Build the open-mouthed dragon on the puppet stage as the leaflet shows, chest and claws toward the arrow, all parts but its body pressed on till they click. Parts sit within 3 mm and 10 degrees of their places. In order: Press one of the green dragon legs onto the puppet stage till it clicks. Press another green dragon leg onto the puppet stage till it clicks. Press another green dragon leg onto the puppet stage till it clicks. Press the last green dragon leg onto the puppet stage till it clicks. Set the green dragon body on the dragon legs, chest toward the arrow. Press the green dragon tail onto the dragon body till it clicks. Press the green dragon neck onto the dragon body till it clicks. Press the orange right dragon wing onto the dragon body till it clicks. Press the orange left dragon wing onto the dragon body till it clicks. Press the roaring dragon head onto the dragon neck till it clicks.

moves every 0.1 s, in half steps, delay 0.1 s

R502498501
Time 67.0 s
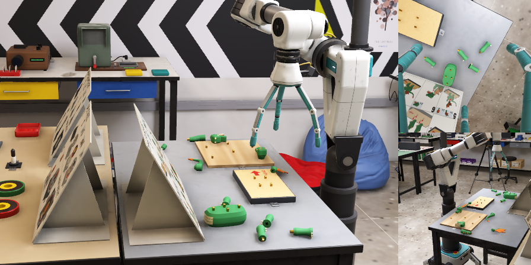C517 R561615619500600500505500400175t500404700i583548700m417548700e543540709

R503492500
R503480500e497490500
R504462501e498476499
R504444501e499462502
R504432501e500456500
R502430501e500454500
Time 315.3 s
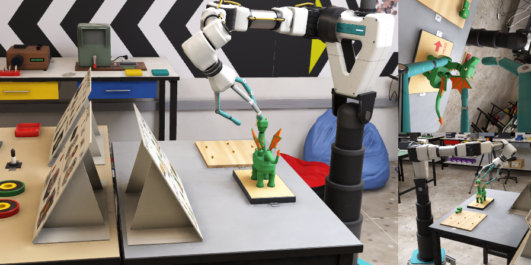C517 R546619692558574534580440494076t500455699i539522699m461523700e523551757

R522434507493514532500t500512500i490494500m510494500e489424547
R530424510490520543500t500503499i496498499m504497499e491406561
R537432511487524550500t500507499i491494498m510494498e495402569
R540452513484526553500t500500501i500500501m501500500
R542476511483528552500t500504500i496497500m505497500
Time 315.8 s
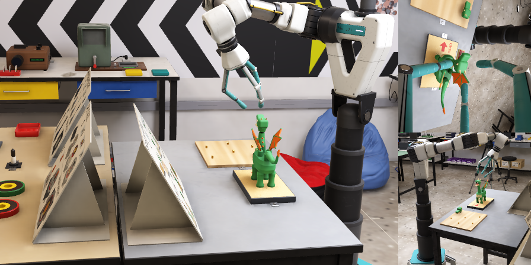C517 R550608693538590522593465487047t500469699i526515698m475515699e521533769

R540494510480530553500t500500501i501501501m498501501
R540514510480530550500t500501500
R538528509478528546500e509452534
R534536508479524537500
R528532506484518528500
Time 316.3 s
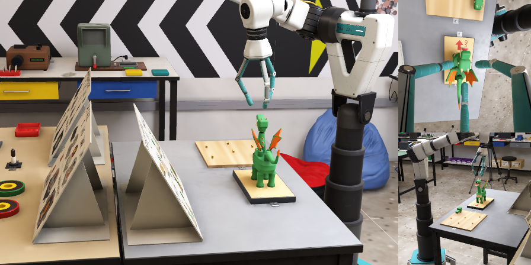C517 R555611694507600504595494470049t500469700i527515699m473515699e523521777

R519522505489510517500
hold
hold
hold
hold
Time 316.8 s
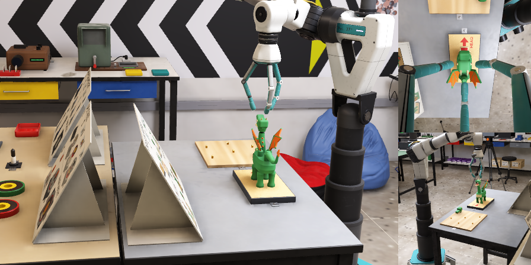C517 R556614694500600500594500466049t500469700i527515699m473515699e523520777

R503516500499500502500
R504534501
R503546502496502502500
R503548500
R502542501
R504534501499500502500e494516498
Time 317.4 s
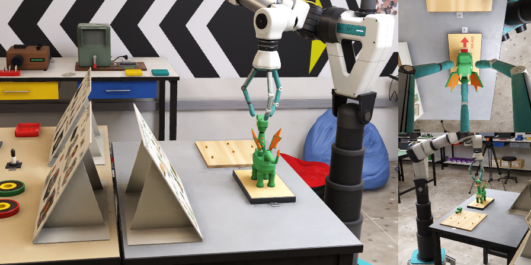C517 R556621694499600498594500466049t500469700i527515699m473515699e522524776

R503522500e497506500
R503510500
hold
Rt500503500i498499500m502499500
Rt500505500i496498500m504498500
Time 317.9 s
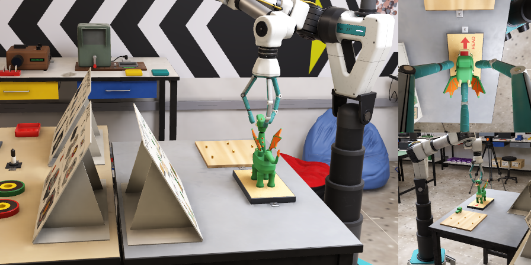C517 R556625694498600498594501466049t500469700i527515699m473515699e522525776

Rt500505500
Rt500505500i496498500m504497500
Rt500505500i496497500m504497500
Rt500505500i496497500m504497500
Rt500501500i499499500m501499500
Rt500512496i486492495m515491495
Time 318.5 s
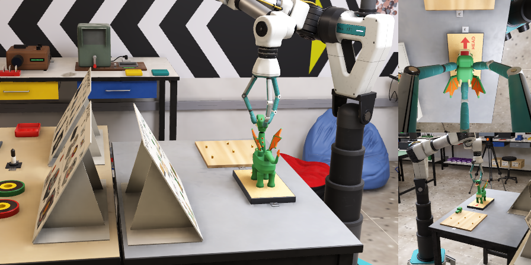C517 R556625694498600498594501466036t500476700i521513700m478513700e522525776

Rt500523491i472484488m529483488
Rt500531488i463478482m538478482
Rt500529489
Rt500527490i465476483
hold
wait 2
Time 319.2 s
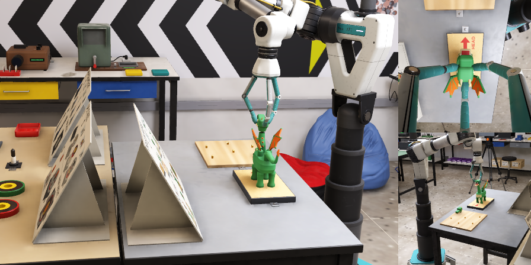C517 R556625694498600498594501466031t500480698i519513699m481512699e522525776

hold
R503500500501500498500
R502502497502500497500i465475482m536479483
R502510497505500496500
R502518497
R502526497
R504530498m534480484
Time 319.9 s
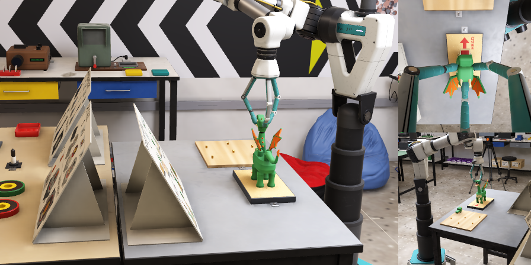C517 R556626694500600499594500466030t500479698i520512698m482511698e522526774

R504520498500500500500
R503504500
R503496502i464479484
R503490502
R503490502
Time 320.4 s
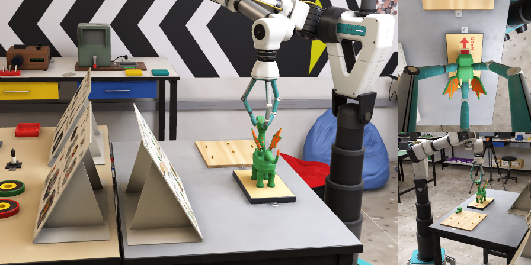C517 R556627694500600500594500466030t500479698i519512698m482511698e521526774

hold
hold
hold
hold
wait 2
R503494500
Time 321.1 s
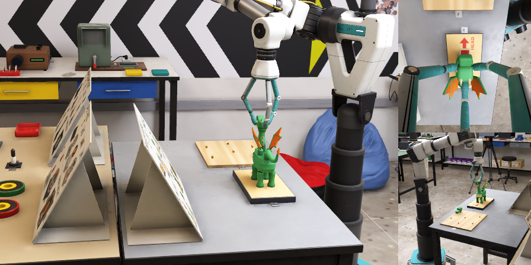C517 R556626694500600499594500466030t500479698i519512698m482511698e521526775

hold
Ri465477483m535480484
hold
hold
R503492500503500500500
R503488500504498501500
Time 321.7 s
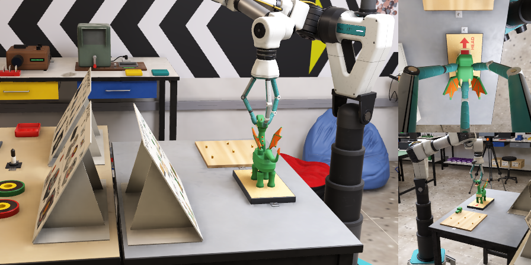C517 R556626694500600499594500466030t500479698i519512698m482511698e521526775

R504486498
hold
hold
hold
hold
R503506500
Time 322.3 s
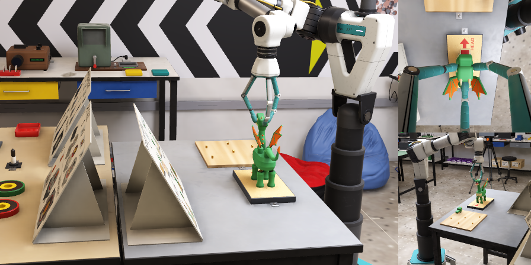C517 R556624694500600501594500467030t500479698i519512698m482511698e522525774

R503516500
R503524500
R504524498e498512493
R504524498e498508496
R504526498
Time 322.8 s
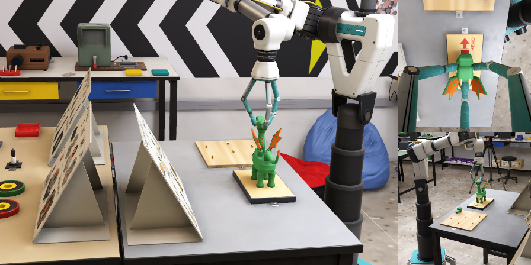C517 R556627694500600501594500466030t500479698i519512698m483511698e522526773

R504518498501500498500i464479484m534480485
R504506501
R505496504
R504488505
R504488505
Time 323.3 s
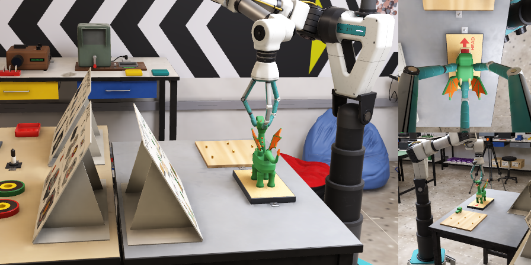C517 R556627693500600501594500467028t500479698i519513698m484510697e522526773

hold
R503490502
hold
hold
hold
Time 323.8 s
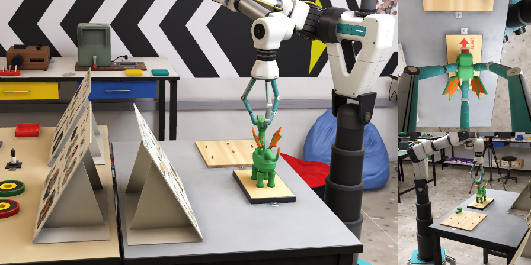C517 R556626694501600501594500467029t500479698i518513699m484510697e522526774

R503504500
R504512498502498501500
R505520496
R504524495i465477483m533481484
R504530498
R504534498
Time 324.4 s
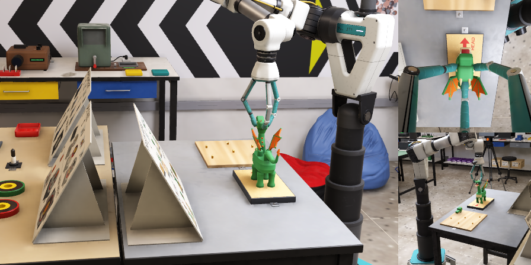C517 R556628693500600501595500467028t500479698i519513698m484510697e522527772

R504522501t500528490m530482487
R505506504
R504494505e501494506
R504486505e502486511
R504484505e501490508
